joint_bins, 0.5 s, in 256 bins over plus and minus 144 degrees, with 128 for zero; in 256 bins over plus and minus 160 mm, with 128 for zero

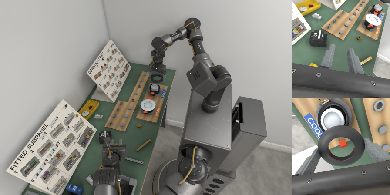R joints 136 65 -140 124 -75 10 63, 392 -457 99, 0 -1 -100, 98 -19 1, 102. L joints 82 63 -83 136 -35 -5 -90, 450 145 160, 30 -78 -55, -93 -36 0, 30. Torso joints 707. Base. Camera 148 536 1024, 21 -63 -75, -95 -30 -2

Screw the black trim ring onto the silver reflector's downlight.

120 124 133 131 131 124 128 214 128 128 128 128 128 128 128 69 129 128 128 128
